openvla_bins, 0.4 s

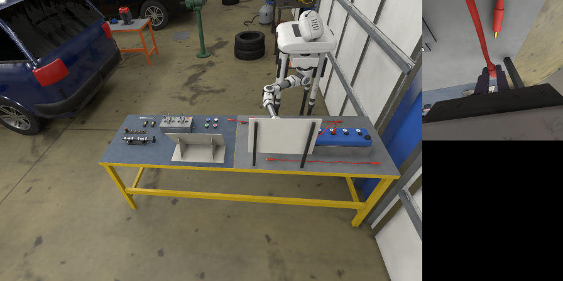R 379 74 1707, -37 79 48, 17 57 -80, 16. Base. Camera 1356, -10 -71 -69

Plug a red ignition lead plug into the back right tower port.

124 94 95 105 182 132 0 128 128 128
